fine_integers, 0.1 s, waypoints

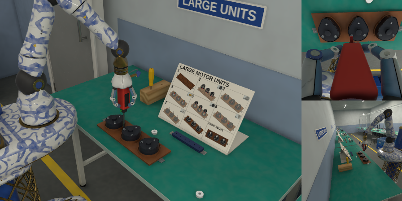R 372 -164 191, 0 -1 -100, -53 -85 1, 39, tips 0 -28 145, 27 14 146, -20 12 145. Base. Camera -312 -1050 871, 60 62 -51, 72 -69 1
37222,-16412,19128,30132,-8686,14,3869,0,-2847,14537,2693,1443,14565,-1966,1197,14537,0,0,0

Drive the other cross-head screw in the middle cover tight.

37222,-16414,19215,30220,-8459,-7,2498,100,467,12731,-913,-1654,11612,446,-271,12946,-41,4,0
